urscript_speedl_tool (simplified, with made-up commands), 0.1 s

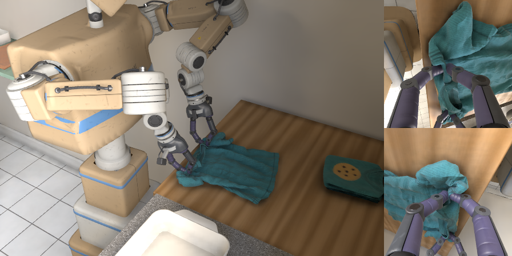R -16 792 885, 37 93 7, -86 31 40, 0, tips 0 -6 147, 0 9 147. L 48 792 1024, 23 94 -24, 86 -31 -40, 0, tips 0 3 145, 0 -13 145. Base. Camera 1720, 0 58 81, 100 0 0

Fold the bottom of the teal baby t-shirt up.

right: speedl(in_tool([0.005, 0.068, -0.029, -0.39, -0.01, 0.08]), a=5)
right: rq_move(255)
right: set_thumb([0.000, 0.000, 0.000])
right: set_index([0.000, 0.000, 0.000])
left: speedl(in_tool([0.000, -0.062, -0.024, 0.27, -0.03, -0.04]), a=5)
left: rq_move(255)
left: set_thumb([0.000, 0.000, 0.000])
left: set_index([0.000, 0.000, 0.000])
set_base([0.000, 0.000, 0.00])
